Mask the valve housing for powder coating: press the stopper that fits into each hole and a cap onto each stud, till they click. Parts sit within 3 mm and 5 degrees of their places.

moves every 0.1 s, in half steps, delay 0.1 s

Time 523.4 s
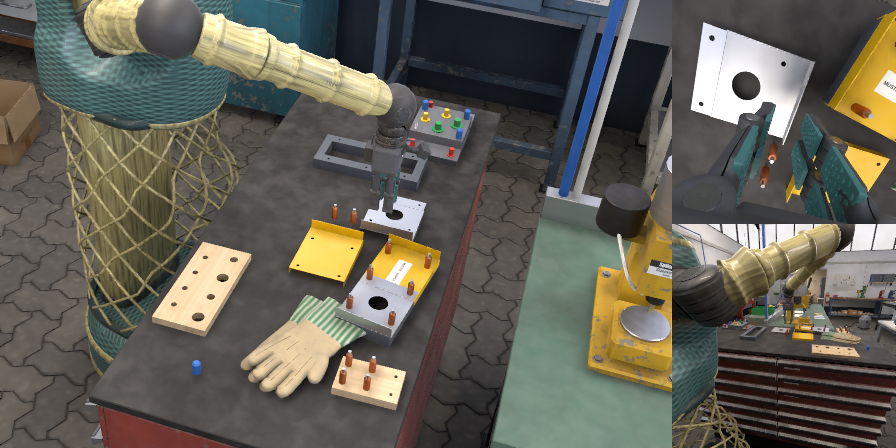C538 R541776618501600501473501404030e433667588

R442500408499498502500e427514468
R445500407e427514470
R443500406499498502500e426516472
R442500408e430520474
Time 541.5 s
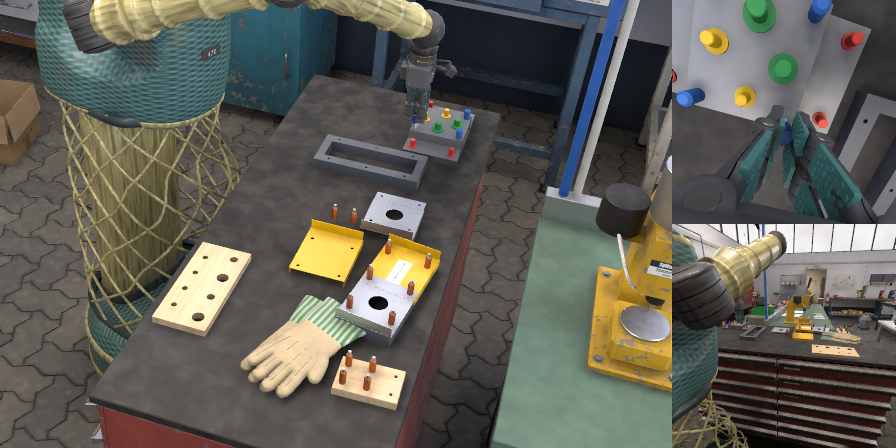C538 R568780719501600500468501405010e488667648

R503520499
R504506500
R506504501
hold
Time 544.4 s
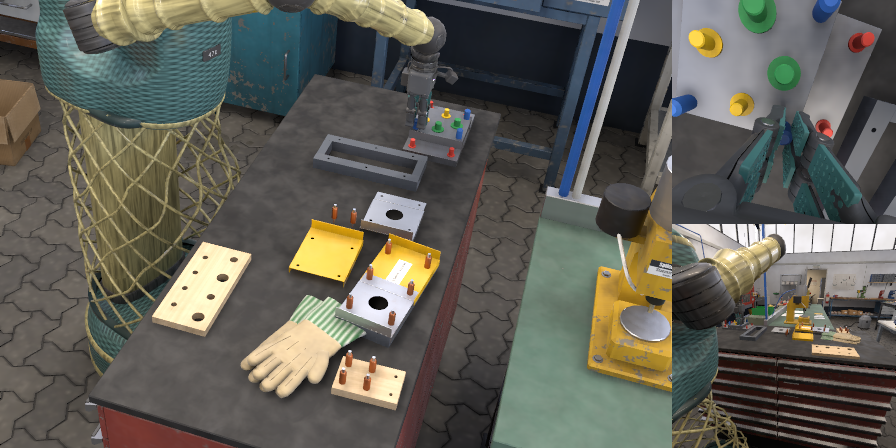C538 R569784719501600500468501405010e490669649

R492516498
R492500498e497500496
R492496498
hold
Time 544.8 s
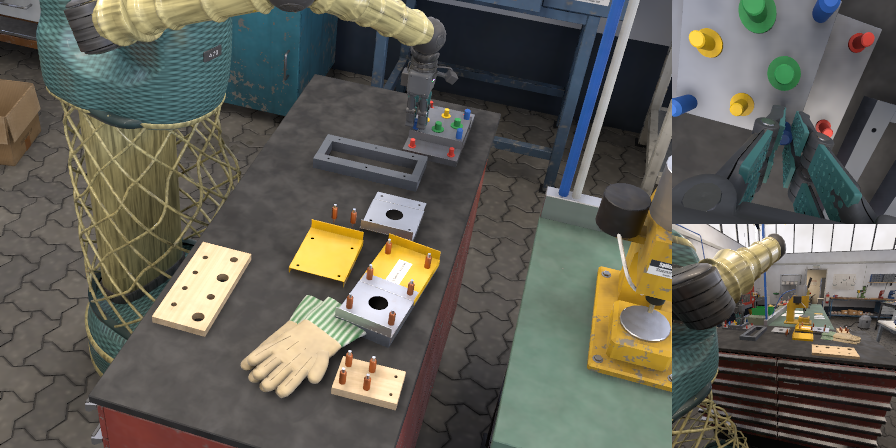C538 R569784719501600501469501405010e489669648

hold
R494494499499500502520
hold
hold
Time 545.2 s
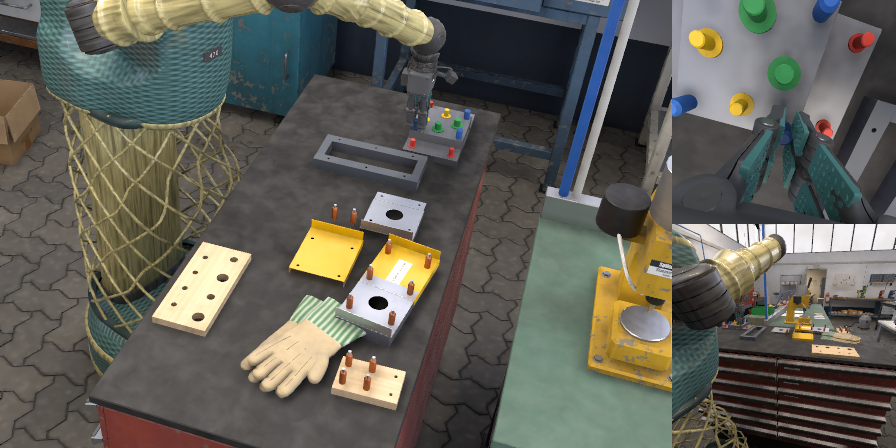C538 R569784719501600501469501405021e489668648

hold
R502486501
R499456502
R504424505e483468498
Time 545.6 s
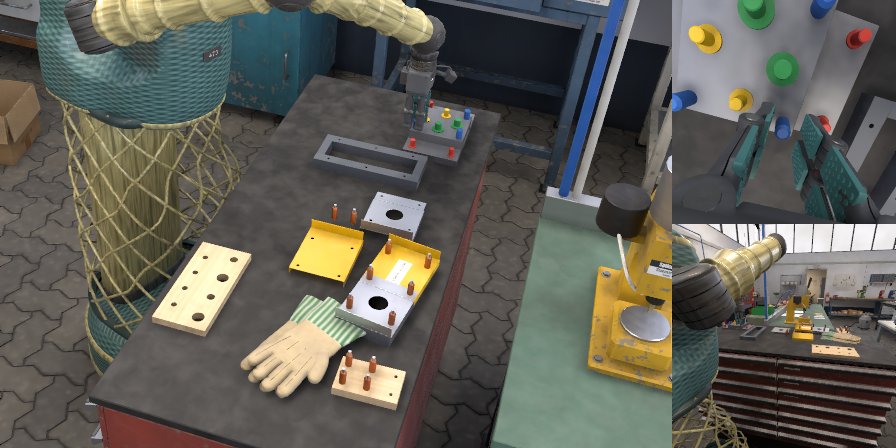C538 R569781719500600500468500405030e487666648

R515404510e485468503
R534402516e495474518
R556412527e508486536
R562432533e519500544
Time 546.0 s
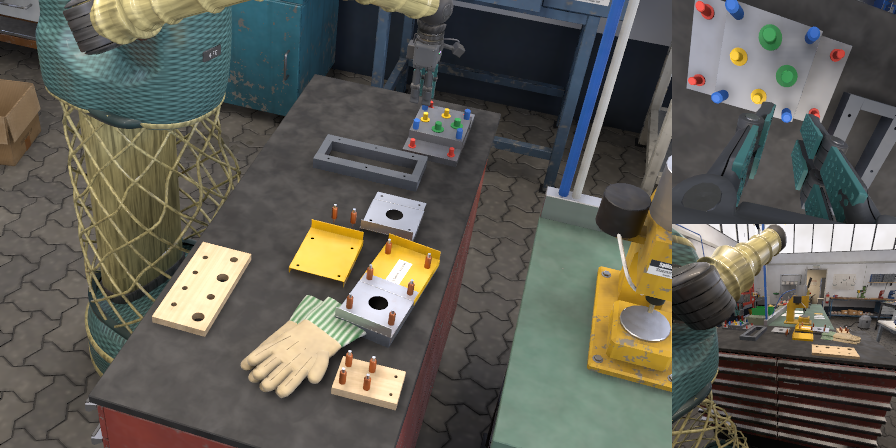C538 R572764721501600500469500405030e485661650

R555456529
R538476518
hold
R502498501
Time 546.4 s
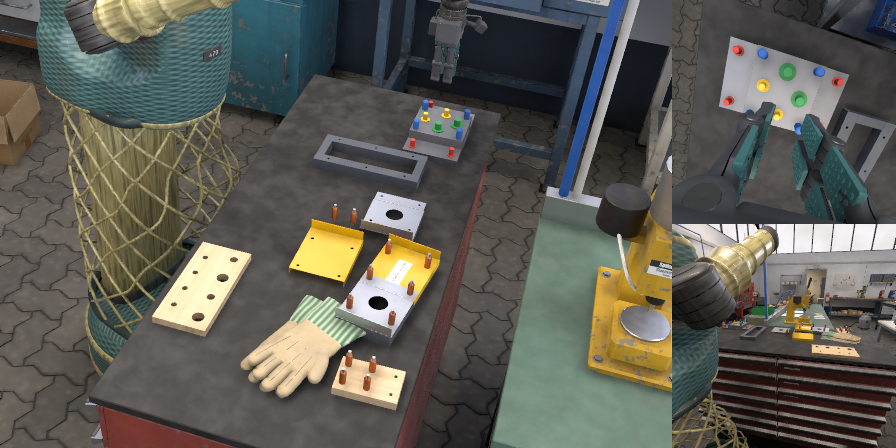C538 R583753726500600500469500405030e489661658

hold
hold
hold
hold
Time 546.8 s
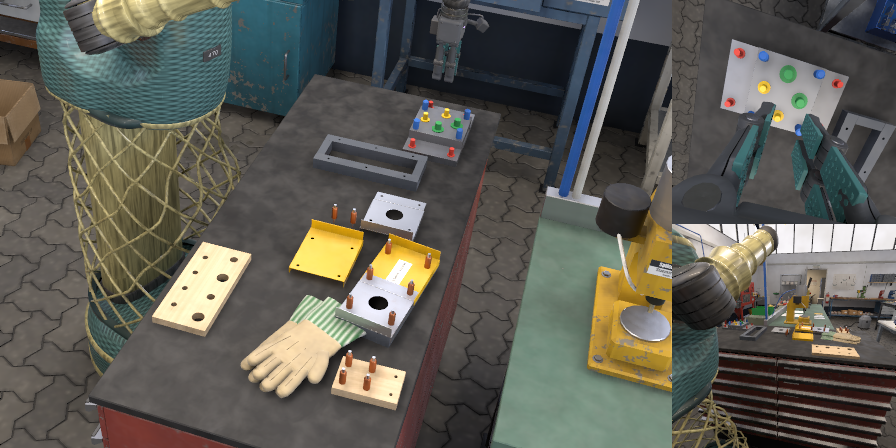C538 R584753727500600500469500405030e490661658

hold
hold
hold
hold
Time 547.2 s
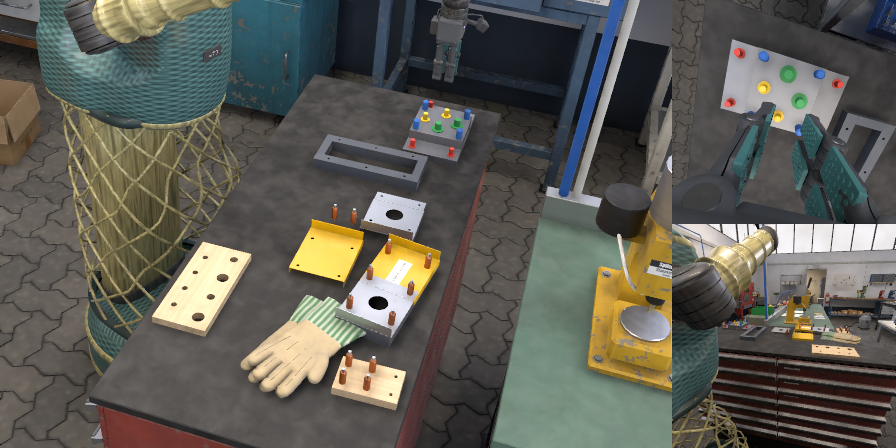C538 R584753727500600500469500405030e490661658

hold
hold
hold
hold
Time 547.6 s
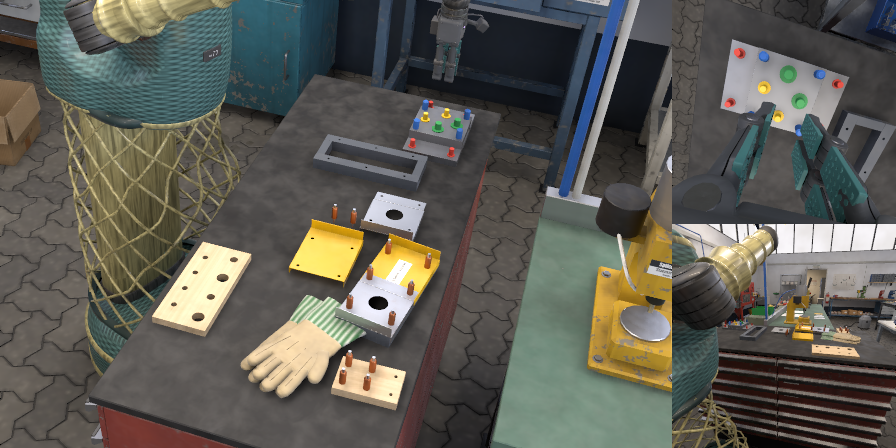C538 R584753727500600500469500405030e490661658

done
